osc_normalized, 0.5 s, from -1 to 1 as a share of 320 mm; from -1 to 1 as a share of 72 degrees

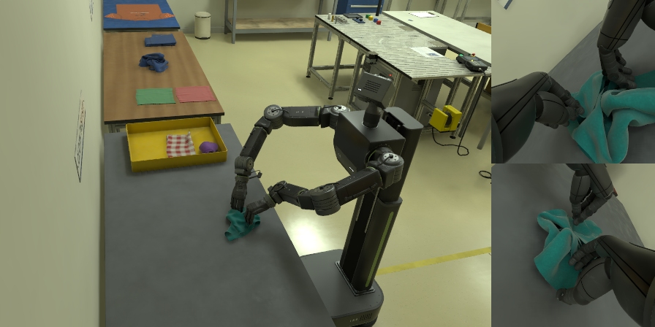R 566 -84 19, 1 1 -100, 42 91 1, 39, tips 13 13 105, 18 65 105, 4 65 105, -11 66 102, -24 68 92. L 567 25 38, 31 2 -95, -95 -6 -31, 0, tips 11 -43 102, 19 -40 105, 3 -40 105, -11 -38 102, -23 -40 92. Base. Camera 1027 1279 1236, -27 -78 -56, -96 28 6

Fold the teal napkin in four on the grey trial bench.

[0.002, 0.001, -0.023, -0.002, 0.003, 0.000, 0.08, 0.000, 0.010, 0.000, 0.000, -0.008, 0.000, 0.000, -0.007, 0.000, 0.000, -0.008, 0.000, 0.002, -0.004, 0.000, 0.000, 0.000, 0.000, 0.000, 0.000, 0.000, 1.00, 0.000, 0.000, 0.000, 0.000, 0.000, 0.000, 0.000, 0.000, 0.000, 0.000, 0.000, 0.000, 0.000, 0.000, 0.000, 0.000, 0.000, 0.000]
